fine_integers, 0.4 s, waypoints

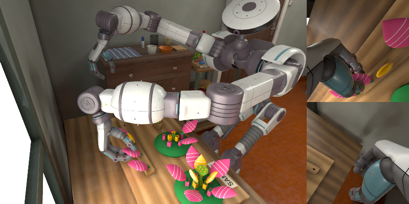R 804 -274 245, -34 1 -94, 94 -3 -34, 40, tips 21 28 153, 33 88 154, 9 88 154. L 847 142 72, -71 45 -54, -60 3 80, 10, tips 21 -41 153, 34 -70 155, 9 -72 154. Base. Camera 1037 692 633, -40 -76 -50, -89 46 2
80352,-27443,24472,-20627,-19973,3579,3974,2128,2799,15347,3338,8803,15438,933,8822,15450,84743,14242,7182,15221,-19831,-12780,983,2109,-4094,15331,3401,-7023,15521,862,-7210,15431,0,0,0

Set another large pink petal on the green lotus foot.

80351,-27441,24468,-20627,-19973,3580,3995,2177,2724,15346,3336,8808,15435,931,8829,15446,84920,14296,8063,15220,-19835,-12781,697,2112,-4290,15333,3385,-6860,15496,865,-7091,15457,-1,9,4
